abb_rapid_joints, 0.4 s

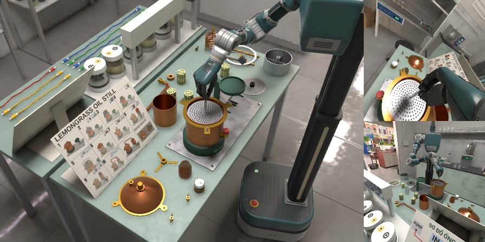R joints 34 11 -60 111 27 -77 19, 414 168 276, 0 6 -100, 61 79 5, 0, tips 17 41 124, 24 55 125, 6 48 124, -10 43 56, -22 42 51. Torso joints 895. Base. Camera 296 1224 1250, 14 -67 -73, -98 -19 -1
MoveAbsJ [33.9,10.8,-59.6,111.2,27.2,-77.2,19.2], vmax, fine, tool0;
g_MoveTo 0.0;
Set_thumb [17.0,40.7,123.7];
Set_index [24.5,55.5,125.1];
Set_middle [5.6,48.2,124.1];
Set_ring [-10.1,43.0,55.9];
Set_little [-22.0,42.0,51.0];
Set_torso [894.9];
Set_base [0.0,0.0,0.0];

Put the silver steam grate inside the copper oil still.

MoveAbsJ [31.0,11.9,-61.0,107.9,25.2,-71.5,17.8], vmax, fine, tool0;
g_MoveTo 0.4;
Set_thumb [16.5,50.2,120.3];
Set_index [22.9,49.9,123.1];
Set_middle [6.2,45.7,122.8];
Set_ring [-10.6,42.5,56.2];
Set_little [-21.6,41.9,51.1];
Set_base [-0.1,0.2,0.0];
